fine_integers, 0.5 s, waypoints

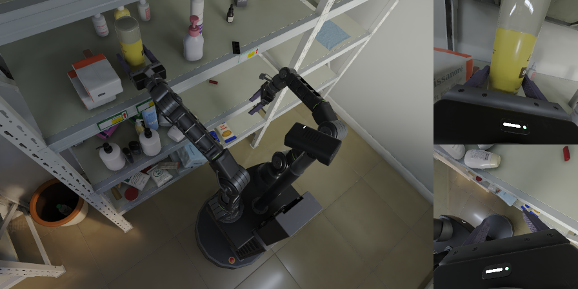R 397 -240 1190, 21 41 -89, 71 -69 -15, 88. L 626 259 1608, 100 -1 0, -1 -100 0, 82. Camera -88 498 2312, 32 -35 -88, -59 -80 10
39691,-24038,118964,-25767,-10440,-5154,8762,62551,25921,160803,22170,-148,22185,8218

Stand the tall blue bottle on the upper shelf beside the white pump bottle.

39717,-24043,118981,-25767,-10436,-5156,8762,61808,25942,160804,22183,-147,22169,8764
